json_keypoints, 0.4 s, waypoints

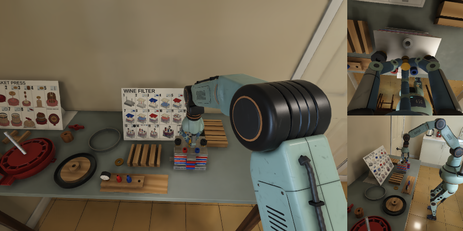R 553 145 1003, 0 0 -100, -41 -91 0, 15, tips 0 -15 145, 14 8 145, -13 8 145. Base. Head 1 40. Camera 55 212 1567, 77 2 -64, 3 -100 0
{"arm": {"points": [553.1, 144.6, 1123.0, 560.0, 160.3, 1003.0, 545.8, 128.9, 1003.1], "thumb": [0.0, -14.7, 145.1], "index": [13.8, 8.1, 145.3], "middle": [-13.0, 7.7, 145.2]}, "base": [0.0, 0.0, 0.000], "head": [0.025, 0.691]}

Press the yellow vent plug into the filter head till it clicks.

{"arm": {"points": [553.4, 144.6, 1113.0, 561.6, 164.2, 993.0, 544.2, 125.0, 993.1], "thumb": [0.0, 12.0, 128.1], "index": [-20.0, -12.1, 117.0], "middle": [19.8, -11.3, 117.3]}, "base": [0.0, 0.2, 0.000], "head": [0.024, 0.691]}
